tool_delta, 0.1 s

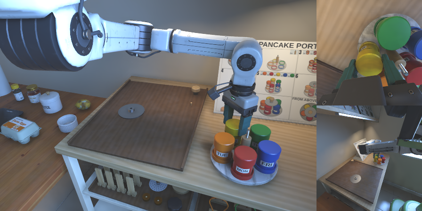R 222 441 559, 0 100 0, 42 0 -91, 58. Base. Camera 531, -3 54 84, 100 5 0

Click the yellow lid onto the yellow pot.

R500500502500500500494 B500500500
